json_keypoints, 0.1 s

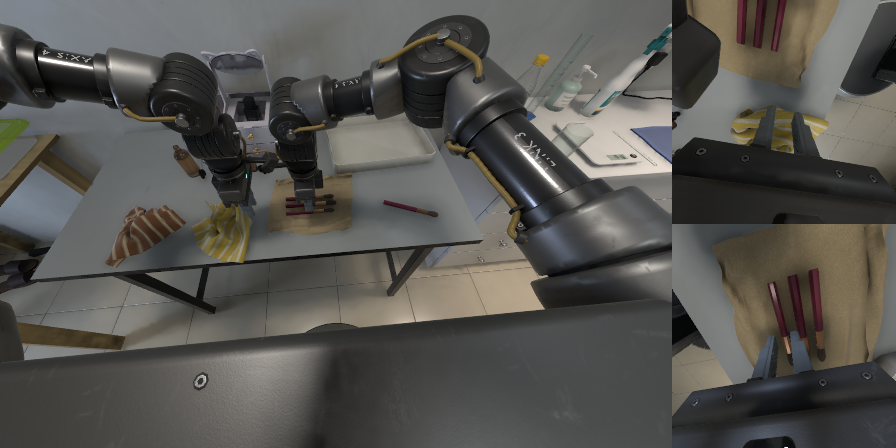R 514 37 47, 0 0 -100, 100 1 0, 19. L 477 180 98, 1 1 -100, -100 -1 -1, 24. Base. Head -5 58. Camera 119 -6 558, 53 -5 -85, -9 -100 0
{"right": {"points": [513.2, 36.8, 167.5, 494.0, 36.4, 47.4, 533.0, 36.8, 47.5]}, "left": {"points": [476.8, 179.8, 217.9, 455.7, 180.2, 97.8, 499.3, 180.6, 98.0]}, "base": [0.0, 0.0, 0.000], "head": [-0.089, 1.011]}

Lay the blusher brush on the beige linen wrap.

{"right": {"points": [512.5, 27.0, 170.3, 493.2, 27.0, 50.2, 532.3, 26.6, 50.3]}, "left": {"points": [476.4, 179.6, 218.3, 455.3, 180.1, 98.1, 498.9, 180.4, 98.4]}, "head": [-0.090, 1.010]}
